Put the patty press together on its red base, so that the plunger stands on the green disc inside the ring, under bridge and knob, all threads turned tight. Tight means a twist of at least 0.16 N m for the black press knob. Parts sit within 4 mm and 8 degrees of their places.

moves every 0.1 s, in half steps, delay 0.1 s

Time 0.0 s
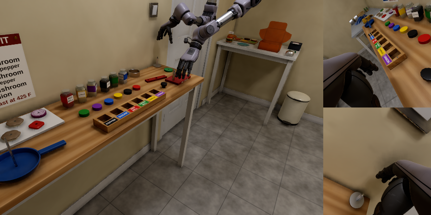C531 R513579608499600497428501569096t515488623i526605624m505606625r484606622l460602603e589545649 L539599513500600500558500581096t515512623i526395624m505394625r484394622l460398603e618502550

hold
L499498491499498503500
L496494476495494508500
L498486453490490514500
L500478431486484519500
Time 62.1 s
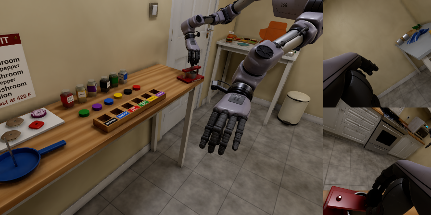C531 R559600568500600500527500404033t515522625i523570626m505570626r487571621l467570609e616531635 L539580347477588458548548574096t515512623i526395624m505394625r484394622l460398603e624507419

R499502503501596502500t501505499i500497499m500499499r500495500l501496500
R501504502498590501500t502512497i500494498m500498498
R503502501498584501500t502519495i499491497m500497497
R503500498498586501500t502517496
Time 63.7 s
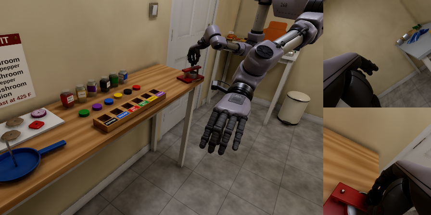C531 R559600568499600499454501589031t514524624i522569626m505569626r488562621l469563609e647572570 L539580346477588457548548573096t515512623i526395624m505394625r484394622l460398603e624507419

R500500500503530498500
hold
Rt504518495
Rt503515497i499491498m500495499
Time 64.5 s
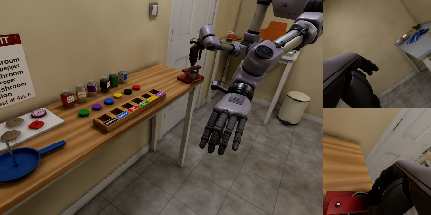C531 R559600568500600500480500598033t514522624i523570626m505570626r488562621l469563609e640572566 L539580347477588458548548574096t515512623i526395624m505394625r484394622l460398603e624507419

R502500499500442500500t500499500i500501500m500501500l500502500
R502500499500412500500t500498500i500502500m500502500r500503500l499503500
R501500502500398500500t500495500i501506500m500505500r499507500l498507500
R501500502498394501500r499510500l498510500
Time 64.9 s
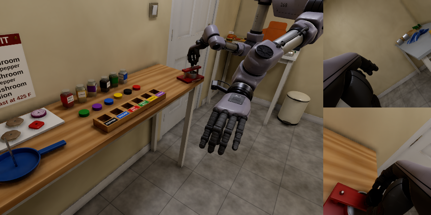C531 R559600568501600500435500576037t514521625i523572626m505572626r488565621l468566609e652571576 L539580347477588458548548574096t515512623i526395624m505394625r484394622l460398603e624507419

R500498500498390501500t501498500i500503500r499510500l498510500
R502498499498392501500
R502498499498392501500i500499500
R502500499498392501500
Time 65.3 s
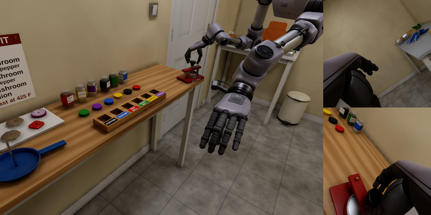C531 R559600568500600501400500505044t515518625i523577626m505576626r487576621l466576609e654560609 L539580347477588458548548574096t515512623i526395624m505394625r484394622l460398603e624507419

R502500499497394499500
R502498499497394499500
R501498502497402499500
R499500503499408498500
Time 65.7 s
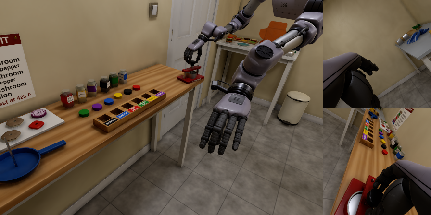C531 R560600568500600501427500431043t515518625i523576626m505576626r487576621l466577609e633530640 L539580347477588458548548574096t515512623i526395624m505394625r484394622l460398603e624507419

R498500501499416498500
R498500501499416498500
R497500502499414498500
R498498501499408498500
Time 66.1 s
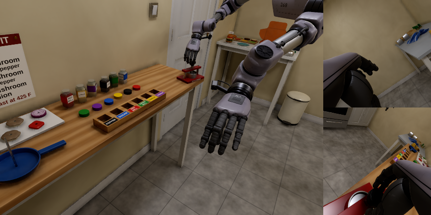C531 R560600569499600501483501401043t515518625i523576626m505576626r487576621l466577609e618523640 L539580347477588458548548574096t515512623i526395624m505394625r484394622l460398603e624507419

R501496497499402498500
R501496497499430498500
R501498497499470498500
R501500502501494497500
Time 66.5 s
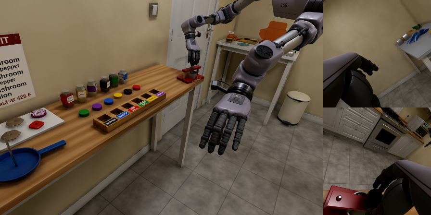C531 R560600568499600499539500408043t515518625i523576626m505576626r487576621l466577609e615537631 L539580346477588457548548573096t515512623i526395624m505394625r484394622l460398603e624507419

hold
hold
R500500500502512499500t500502500i500498500m500498500r500499500l500499500
R500500500503528501500t500505500i499494500m500494500r500496500l501496500
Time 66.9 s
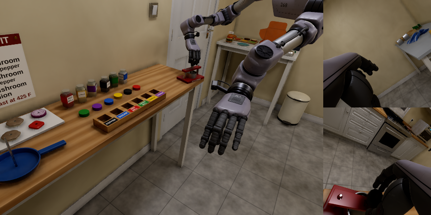C531 R560600568500600500539500408043t515518625i523576626m505576626r487576621l466577609e615536631 L539580347477588458548548574096t515512623i526395624m505394625r484394622l460398603e624507419

R498500501503562501500t500508500i499491500m500491500r501492500l501493500
R498502501501590502500t500510500i499490500m500490500r501490500l502491500
R501500502498596501500t500505500i500498499m500498499r501491500l502491500
R502500499498590501500t501505498i500495498m500497498
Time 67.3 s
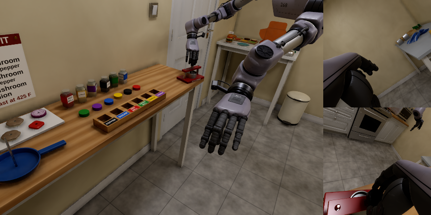C531 R559600568500600502488502401032t514523625i522570627m505570627r487567621l467568609e619522641 L539580347477588458548548574096t515512623i526395624m505394625r484394622l460398603e624507419

R501500497498586501500t502512496i499491497m500495497
R502500496498590501500t502517495i499489497m500494497
R499500498499594503500i499490498m500494498
R497500499499600503500
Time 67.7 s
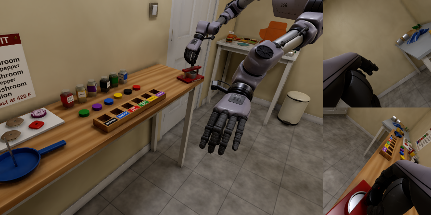C531 R560600568502600500430501429031t514524624i522569625m505570625r488563621l468564609e637535637 L539580347477588458548548574096t515512623i526395624m505394625r484394622l460398603e624507419

R497500499501608502500
R498500501501610502500i499489497
R500500500503610501500
R500500500502610499500
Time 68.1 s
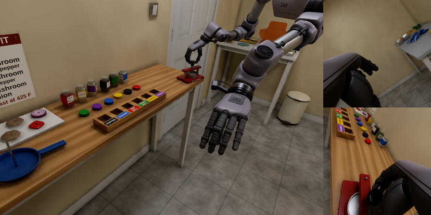C531 R559600568500600499400500501031t514524624i522569625m505570625r488563621l468564609e656563603 L539580347477588458548548574096t515512623i526395624m505394625r484394622l460398603e624507419

R499500498502610499500
R498500501502610499500
R499500498502612499500
R500500500503610498500
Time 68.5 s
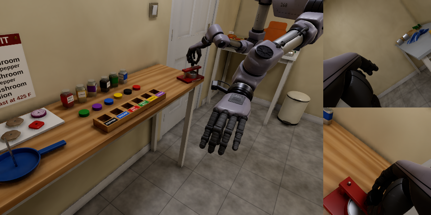C531 R559600568500600498433501574030t514524624i522569625m505570625r488563621l468564609e650572574 L539580346477588457548548573096t515512623i526395624m505394625r484394622l460398603e624507419

R500500500503600498500
R500498500502560499500
R500498500t504516496
hold
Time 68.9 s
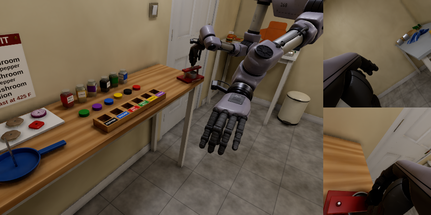C531 R559600568499600499484501599030t514524624i522569625m505570625r488563621l468564609e639572566 L539580347477588457548548573096t515512623i526395624m505394625r484394622l460398603e624507419

hold
R498498501501496497500t502512498i499493499m500496499
R498498501501490497500t500503500i500498500m500499500
R499498498502480499500t499500500i500501500m500501500
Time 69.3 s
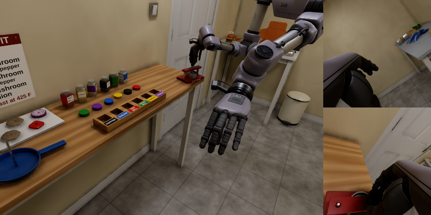C531 R559600568500600500482501598031t515524624i522569626m505570626r488563621l468564609e639572566 L539580347477588458548548574096t515512623i526395624m505394625r484394622l460398603e624507419

R502500499502464499500t500499500r500501500l500501500
R502500499500434500500m500501500r500502500l500502500
R500500500500408500500t500499500i500501500m500501500r500502500
R501500502500398500500t500497500i500503500m500503500r500504500l499504500
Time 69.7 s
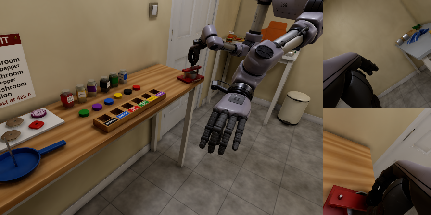C531 R559600568501600500447500585034t515522624i523571626m505571626r488565621l468565609e649572572 L539580347477588458548548574096t515512623i526395624m505394625r484394622l460398603e624507419

R502500499498394501500t500495500i501505500m500505500r499507500l499507500
R502500499498394501500r499510500l498509500
R502500499498392501500t500498500m500502500l498508500
R501498502498392501500
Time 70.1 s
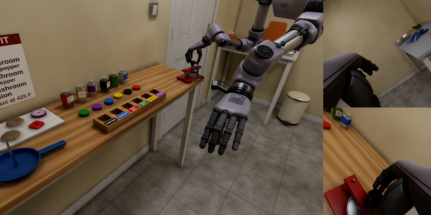C531 R559600568500600501402500521044t515517624i523575626m505576626r487573621l466574610e656564600 L539580347477588458548548574096t515512623i526395624m505394625r484394622l460398603e624507419

R503498501498392501500t500501500
R502500499497394499500
R502500499498394497500
R501500502499404498500
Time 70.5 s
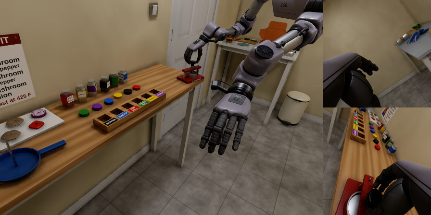C531 R559600568499600502417500444043t515518624i523576626m505576626r487576621l466577610e639537636 L539580347477588458548548574096t515512623i526395624m505394625r484394622l460398603e624507419

R500500500499410498500
R498502501499416498500
R498500504499416498500
R499498503499414498500
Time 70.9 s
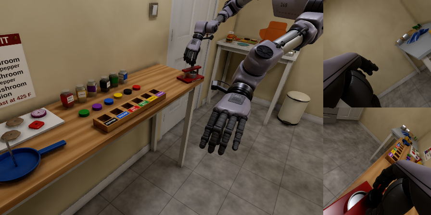C531 R560601568498600502471501404043t515518624i523576626m505576626r487576621l466577610e620521642 L539580347477588458548548574096t515512623i526395624m505394625r484394622l460398603e624507419

R500498500499408498500
R501498497498404497500
R501496497498436497500
R501496497501476497500
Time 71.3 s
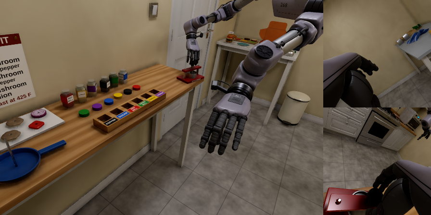C531 R559600568498600499535500406043t515518624i523576626m505576626r487576621l466577610e615536631 L539580346477588457548548574096t515512623i526395624m505394625r484394622l460398603e624507419

hold
hold
R500502500501512497500t500502500i500497500m500497500r500499500l500499500
R501502502501528497500t500506500i499494500m500494500r500495500l501496500
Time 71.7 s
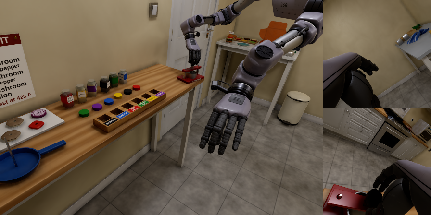C531 R560600568499600500539500408043t515518624i523576626m505576626r487576621l466577610e615536631 L539580347477588458548548574096t515512623i526395624m505394625r484394622l460398603e624507419

R499502503502562499500t500509500i499491500m500491500r501492500l502492500
R499502503502590499500t500510500i499490500m500490500r501490500l502490500
R502502499500596500500t501500500i500498500m500499500l502492500
R502502499498588501500t502506498i500495498m500498498
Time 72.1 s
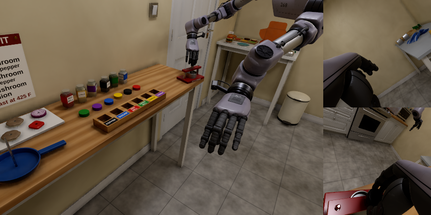C531 R559600569501600501488502401032t514523625i522570627m505570627r487566622l468567610e619522641 L539580347477588458548548574096t515512623i526395624m505394625r484394622l460398603e624507419

R503502498497586502500t502514496i499492497m500497497
R502500499499588503500t502518495i499491497m500495498
R501500497499592503500t502517496i499490498
R499500498499598503500m500494498r500499500
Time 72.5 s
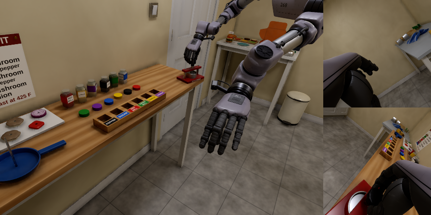C531 R560600568501600500430501428031t514524624i523570625m505570625r488564621l468565610e637535638 L539580347477588458548548574096t515512623i526395624m505394625r484394622l460398603e624507419

R497500499501606502500
R497500499501608502500t503516496i499489497
R497500499501610502500
R498500501502610499500
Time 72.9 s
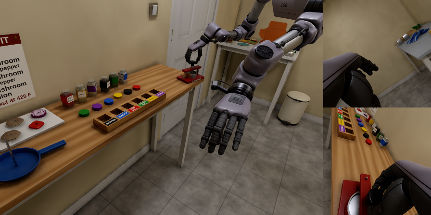C531 R559600568500600499400500500031t514524624i522569626m505570625r488563621l468565610e656563604 L539580347477588458548548574096t515512623i526395624m505394625r484394622l460398603e624507419

R500500500502610499500
R500500500502608499500
R500500500502608499500
R498500501502610499500
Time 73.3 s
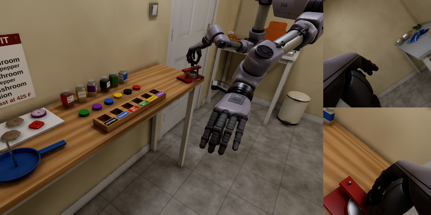C531 R559601568499600498431501572031t514524624i522569625m505570625r488563621l468565610e651572574 L539580346477588457548548574096t515512623i526395624m505394625r484394622l460398603e624507419

R498500501503604498500
R500498500503566498500
R500498500
R500500500502506499500
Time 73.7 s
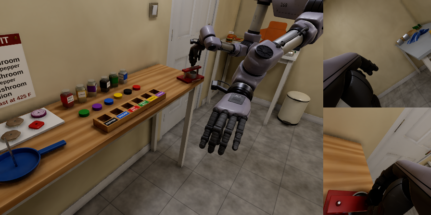C531 R559600568499600500484500599031t514524624i522569625m505569625r488563621l468565610e639572566 L539580346477588457548548573096t515512623i526395624m505394625r484394622l460398603e624507419

hold
R500498500500500500500
hold
Rt504517496i499490498m500495499
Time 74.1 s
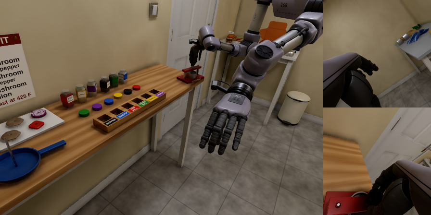C531 R559600568499600500484500599031t514524624i522569625m505569625r488563621l468565610e639572566 L539580347477588458548548574096t515512623i526395624m505394625r484394622l460398603e624507419

Rt503513497i499493498m500496499
R498498501500496500500t501504499i500497499m500499499
R497498499501490497500t499500500i500500499m500500499
R500498500501480497500t500499500i500501500m500501500r500501500l500501500
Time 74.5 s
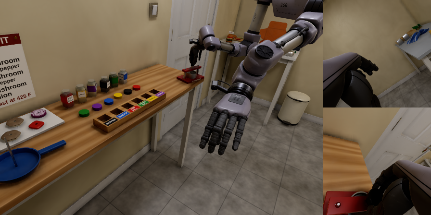C531 R559600568500600500482500598032t514523624i523570625m505570625r488563621l468565610e640572566 L539580347477588458548548574096t515512623i526395624m505394625r484394622l460398603e624507419

R500498500500464500500r500502500l500502500
R502500499500436500500t500499500i500501500m500501500r500502500
R502502499500408500500t500497500i500502500m500503500r500504500l499503500
R501502502500396500500t500495500i500504500m500505500r499507500l499506500
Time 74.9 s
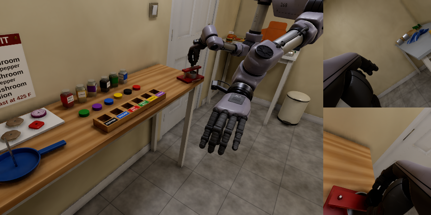C531 R559600568501600500447500585035t514522624i523572625m505572625r488565621l468566610e650572573 L539580347477588458548548574096t515512623i526395624m505394625r484394622l460398603e624507419

R501500502498394501500t501496500r499509500l498509500
R500498500498392501500t501498500m500502500r499508500l498508500
R502498499498394501500t501500500i500501500
R502498499498392501500
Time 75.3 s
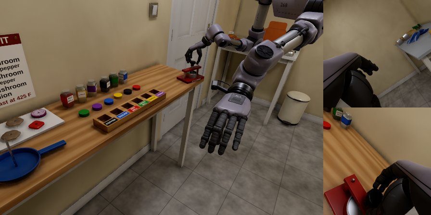C531 R559600568500600501402500521043t515518624i523575625m505576625r487575621l466576610e656564601 L539580347477588458548548574096t515512623i526395624m505394625r484394622l460398603e624507419

R502500499498392501500
R502500499497392499500
R503500501498394497500
R501500502499402498500
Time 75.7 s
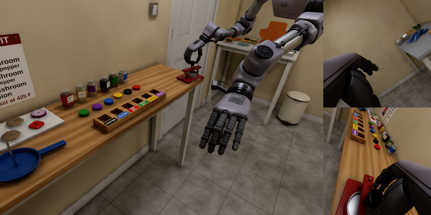C531 R560600568499600501418500443043t515518624i523575625m505576625r487576621l466577610e639537636 L539580347477588458548548574096t515512623i526395624m505394625r484394622l460398603e624507419

R500500500497412499500
R498500501499416498500
R496500505501416497500
R497500502501414497500
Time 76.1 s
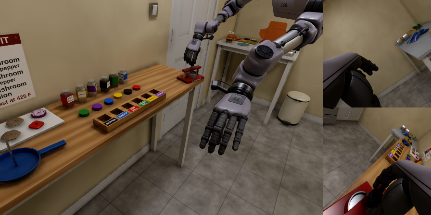C531 R560601569499600502471501404043t515518624i523575625m505576625r487576621l466577610e620522641 L539580347477588458548548574096t515512623i526395624m505394625r484394622l460398603e624507419

R500498500499406498500
R502496499498404497500
R501496497498436497500
hold
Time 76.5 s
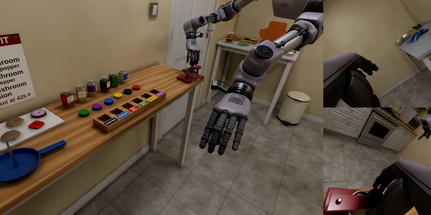C531 R559600568499600500535500406043t515518624i523575625m505576625r487576621l466577610e615536631 L539580347477588457548548574096t515512623i526395624m505394625r484394622l460398603e624507419

hold
hold
R499500498500512500500t500502500i500499500m500498500r500499500l500499500
R500500500502528499500t500506500i500495500m500495500r500495500l501496500
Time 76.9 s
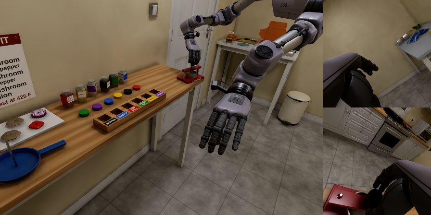C531 R559600568500600500538500408043t515518624i523575625m505576625r487576621l466577610e615536631 L539580347477588458548548574096t515512623i526395624m505394625r484394622l460398603e624507419

R501502502502562499500t500509500i499492500m500492500r501492500l502493500
R500502500500590500500t500510500i499490500m500490500r501490500l502491500
R501500502498596501500t500498500i500498500r501489500l502490500
R502500499498586501500t501505499i500497499m500499499r500497500l501496500
